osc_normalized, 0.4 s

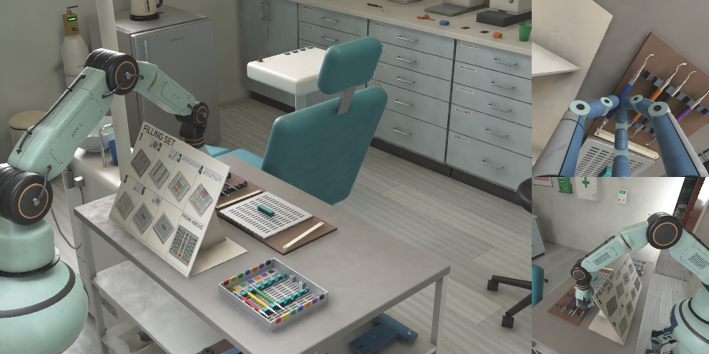R 568 160 37, 0 0 -100, 100 2 0, 3, tips 0 -11 146, 7 5 145, -7 6 144. Base. Camera -466 -1467 1015, 56 70 -44, 77 -63 -3

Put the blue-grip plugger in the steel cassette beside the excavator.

[-0.002, -0.001, 0.048, 0.000, 0.000, 0.000, 1.00, 0.000, 0.000, 0.000, 0.000, 0.000, 0.000, -0.001, 0.001, 0.006, 0.000, 0.000, 0.000]
